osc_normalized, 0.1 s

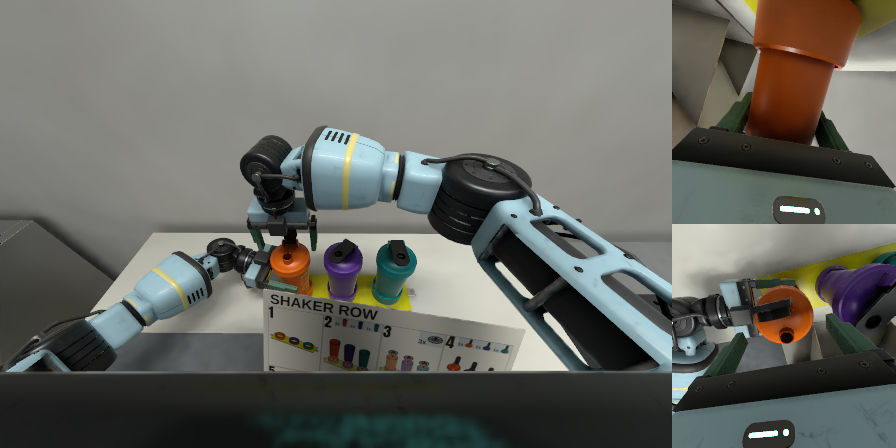R 431 111 217, 0 1 -100, 0 -100 -1, 110. L 428 101 96, -18 -97 -17, 98 -18 1, 78. Base. Camera 100 0 616, 71 0 -71, 0 -100 0

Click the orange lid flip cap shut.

[0.001, 0.001, 0.116, -0.013, -0.001, -0.001, -0.27, 0.000, 0.000, 0.000, 0.000, 0.000, 0.000, 0.00, 0.000, 0.000, 0.000]
